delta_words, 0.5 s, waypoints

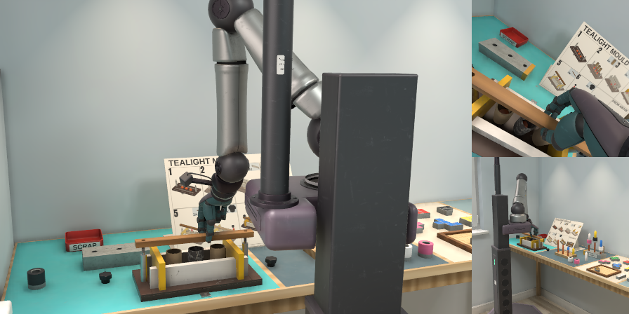R -71 443 1254, -7 100 -1, -32 -1 95, 18, tips 15 29 124, 24 62 126, 6 63 125, -10 43 56, -22 42 51. Base. Camera 565, 0 19 98, 100 -1 0

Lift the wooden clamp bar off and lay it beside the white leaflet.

R up 12 near 1 tipright 1 close 15t503528489i498484494m499489495r500500500l501499501 B500500500
